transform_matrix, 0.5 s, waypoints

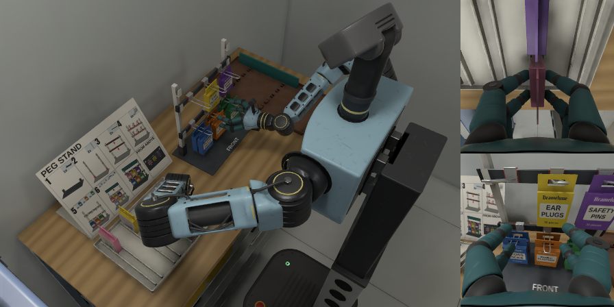R 518 -171 982, 97 14 -20, 15 -99 2, 75, tips 19 -46 131, 19 46 131, -19 46 131, -19 -46 131. L 412 226 856, -1 0 -100, -1 -100 0, 17, tips 19 17 131, 19 -17 131, -19 -16 131, -19 17 131. Base. Camera -84 669 2015, 36 -52 -77, -82 -58 0
right matrix: 0.194 0.150 0.970 0.518 0.047 -0.989 0.144 -0.171 0.980 0.018 -0.199 0.982; gripper: 0.075; thumb: 0.019 -0.046 0.131; index: 0.019 0.046 0.131; middle: -0.019 0.046 0.131; ring: -0.019 -0.046 0.131
left matrix: 1.000 -0.012 -0.005 0.412 -0.012 -1.000 0.004 0.226 -0.005 -0.004 -1.000 0.856; gripper: 0.017; thumb: 0.019 0.017 0.131; index: 0.019 -0.017 0.131; middle: -0.019 -0.016 0.131; ring: -0.019 0.017 0.131
base: 0.000 0.000 0.000

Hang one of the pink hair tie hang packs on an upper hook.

right matrix: 0.140 0.614 0.777 0.428 0.136 -0.789 0.599 -0.059 0.981 0.022 -0.194 0.922; thumb: 0.019 -0.045 0.131; ring: -0.019 -0.045 0.131
left matrix: 1.000 -0.012 -0.005 0.413 -0.012 -1.000 0.004 0.226 -0.005 -0.004 -1.000 0.935; gripper: 0.002; thumb: 0.019 0.010 0.129; index: 0.019 -0.007 0.128; middle: -0.019 -0.006 0.127; ring: -0.019 0.007 0.128
